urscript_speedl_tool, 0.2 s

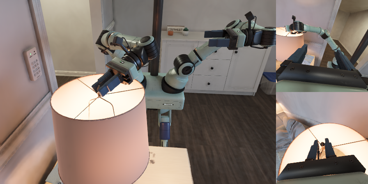R -113 306 545, -68 38 -63, -68 0 73, 22. L 294 225 834, -99 7 11, 11 -6 99, 94. Camera 1511, 1 50 87, 100 -1 0

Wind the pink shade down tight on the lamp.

speedl(in_tool([0.004, 0.001, 0.005, 0.94, -0.02, -0.35]), a=5) # right
rq_move(179) # right
speedl(in_tool([0.000, 0.000, 0.000, 0.00, 0.00, 0.00]), a=5) # left
rq_move(0) # left
